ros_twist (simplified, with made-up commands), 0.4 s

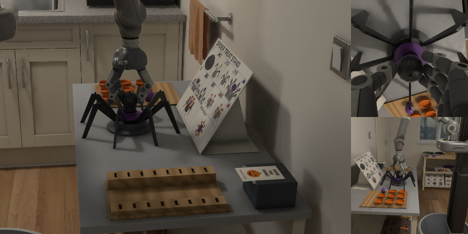R 516 9 115, 0 1 -100, -89 45 0, 53, tips 0 -38 176, 30 33 178, 0 38 179, -30 32 178. Base. Camera 263 -1825 781, 20 91 -37, 98 -21 3

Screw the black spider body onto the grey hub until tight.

twist: {linear: {x: 0.000, y: -0.001, z: -0.006}, angular: {x: 0.00, y: 0.00, z: 0.00}}
gripper: {position: 0.037}
thumb: {thumb_x: 0.000, thumb_y: 0.008, thumb_z: -0.002}
index: {index_x: 0.000, index_y: 0.000, index_z: 0.000}
middle: {middle_x: 0.000, middle_y: -0.005, middle_z: -0.001}
ring: {ring_x: 0.000, ring_y: 0.000, ring_z: 0.000}
cmd_vel: {linear: {x: 0.000, y: 0.000}, angular: {z: 0.000}}
